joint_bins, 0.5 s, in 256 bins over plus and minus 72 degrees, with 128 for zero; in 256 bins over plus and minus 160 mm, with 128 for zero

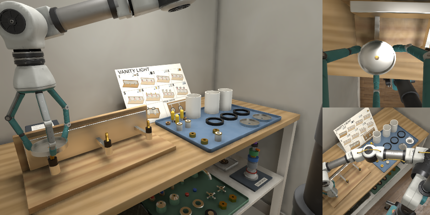R joints 79 -15 -101 36 -90 77 0, 568 221 135, 0 0 -100, -61 -79 0, 80, tips 0 -45 199, 41 24 199, -41 24 199. Torso joints 514. Base. Camera 36 349 369, 66 -69 -30, -73 -68 -3

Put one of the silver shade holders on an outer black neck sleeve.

127 127 128 126 128 127 127 96 128 128 128 128 128 128 128 128 128 128 128 128 128
